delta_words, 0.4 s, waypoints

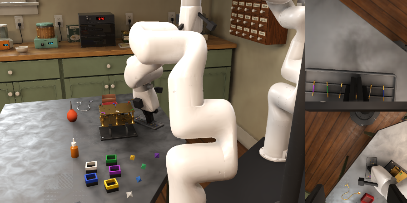R 142 223 1228, 0 100 0, -65 0 -76, 89. L -17 529 1248, 18 96 22, 78 0 -63, 1. Camera 561, 0 35 94, 100 1 0

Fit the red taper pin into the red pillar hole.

L left 33 up 135 near 11 tipnear 6 cw 20 tipleft 7 close 1
